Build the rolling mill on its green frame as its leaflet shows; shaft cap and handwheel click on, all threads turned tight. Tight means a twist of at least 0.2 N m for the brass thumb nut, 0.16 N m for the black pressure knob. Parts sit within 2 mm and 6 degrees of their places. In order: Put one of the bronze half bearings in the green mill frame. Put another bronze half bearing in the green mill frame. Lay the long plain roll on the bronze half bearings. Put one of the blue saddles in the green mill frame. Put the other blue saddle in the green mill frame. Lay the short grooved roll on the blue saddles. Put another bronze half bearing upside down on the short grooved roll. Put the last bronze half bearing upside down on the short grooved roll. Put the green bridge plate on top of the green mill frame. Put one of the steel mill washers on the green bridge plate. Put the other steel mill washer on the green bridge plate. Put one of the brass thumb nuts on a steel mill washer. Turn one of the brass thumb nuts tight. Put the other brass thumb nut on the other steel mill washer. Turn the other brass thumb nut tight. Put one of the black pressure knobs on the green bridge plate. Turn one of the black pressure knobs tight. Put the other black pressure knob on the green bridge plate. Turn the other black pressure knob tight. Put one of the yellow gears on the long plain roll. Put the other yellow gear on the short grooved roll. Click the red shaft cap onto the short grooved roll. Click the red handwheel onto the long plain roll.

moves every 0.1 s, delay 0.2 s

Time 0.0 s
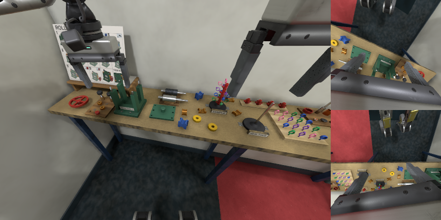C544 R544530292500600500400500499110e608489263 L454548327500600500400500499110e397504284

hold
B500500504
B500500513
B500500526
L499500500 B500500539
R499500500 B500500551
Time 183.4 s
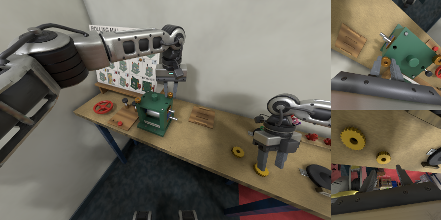C544 R587601283506586450599500512056e625532255 L504574349500600500401500514025e446520306

L501500500500503500500
hold
hold
hold
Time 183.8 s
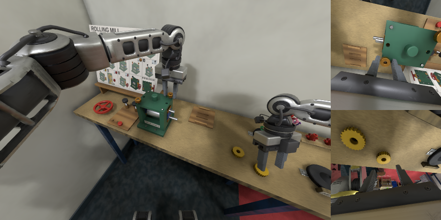C544 R588601283506586450599500512056e625532255 L504574349500600500411500545033e446521306

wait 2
L500500500500475500500
L500500500500451500500
L500500500500441500500
L500500500500440500500e501493499
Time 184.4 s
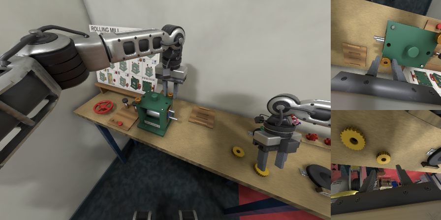C544 R588601283506586450599500512056e625532255 L504574349500600500406500533033e446520306

L500500500500439500500
L500500500500439500500
L500500500500440500500
L500499500500440500500
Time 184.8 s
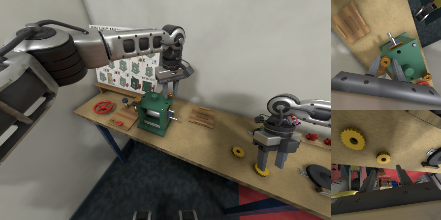C544 R588601283506586450599500512056e625532255 L504574349500600500414500449033e446518305

L500500500500440500500
L500500500500440500500
L500500500500440500500
L500500500500440500500
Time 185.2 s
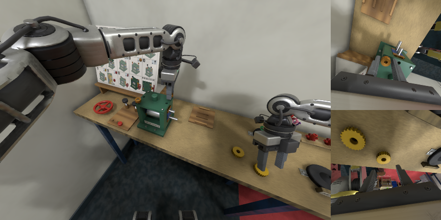C544 R588601283506586450599500512056e625532255 L504574349500600500485500401033e447517305

L500500500500440500500
L500500500500440500500
L500500500500440500500
L500500499500440500500e501491498
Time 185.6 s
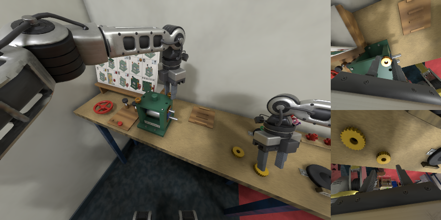C544 R588601283506586450599500512056e625532255 L504574349500600500566500425033e447516305

L501500499500440500500
L500500500500440500500
L500500500500440500500
L500500500500439500500
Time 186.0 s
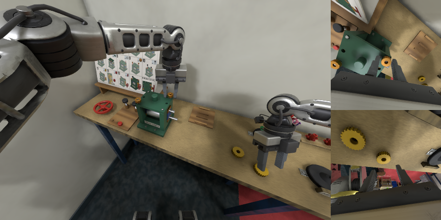C544 R588601283506586450599500512056e625532255 L504574349500600500600500503033e447513304

L500500500500439500500
L500500500500440500500
L500500500500440500500
L500500500500443500500
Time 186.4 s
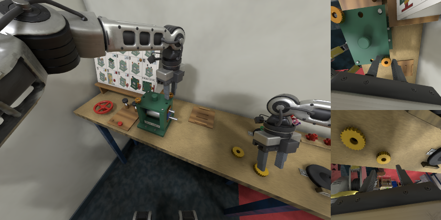C544 R588601283506586450599500512056e625532255 L504574349500600500560500580033e448511304

L500500500499459500500
L500500500499477500481
L500500500500490500500
hold
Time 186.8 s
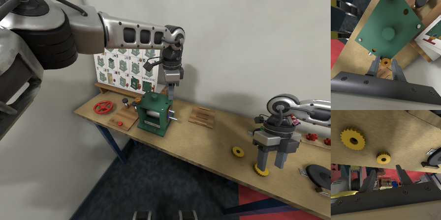C544 R588601283506586450599500512056e625532255 L504574349500600500488500599033e449509303

hold
L500500500500504500500
L500500500500525500500
L500500500500548500500
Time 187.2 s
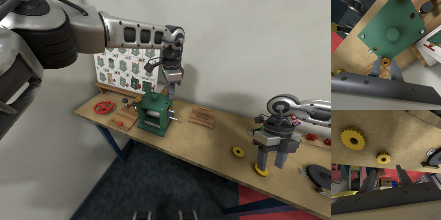C544 R588601283506586450599500512056e625532255 L504574349500600500479500598024e449508303

L500500500500559500500
L500500499500561500500
L500500499500561500500
L500500499500561500500
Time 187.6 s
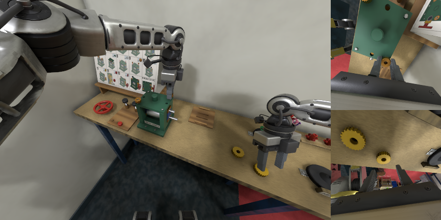C544 R588601283506586450599500512056e625532255 L504574349500600500535500594024e449511303

L500500499500562500500
L500500499500562500500
L500500499500561500500
L500500499500561499500
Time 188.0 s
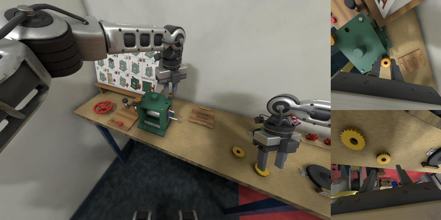C544 R588601283506586450599500512056e625532255 L504574349500600500595500531024e448513304

L499500499500562499500e498501501
L499500499500562500500
L499500499500561500500
L499500499500561500500
